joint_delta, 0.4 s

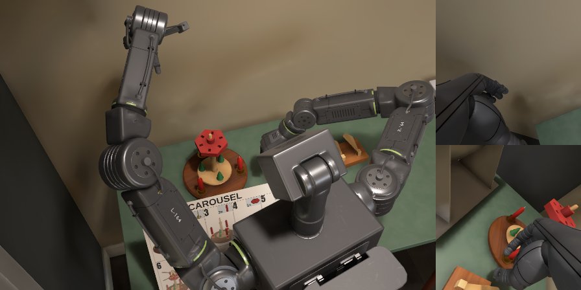R joints 89 64 -108 119 95 -39 -24, 425 -163 147, -1 0 -100, 31 95 -1, 11, tips 13 23 104, 13 57 105, 5 37 62, -8 34 56, -18 33 50. L joints 145 16 -120 62 118 -77 38, 581 100 588, 0 0 -100, -100 0 0, 81, tips 13 10 103, 18 -89 104, 3 -90 105, -11 -90 102, -24 -88 86. Torso joints 724. Base. Camera -310 340 1439, 54 -24 -80, -48 -87 -6

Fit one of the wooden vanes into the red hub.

R413492471435567542283501t500500500i500500500m500500500r500500500l501500500 B500500500
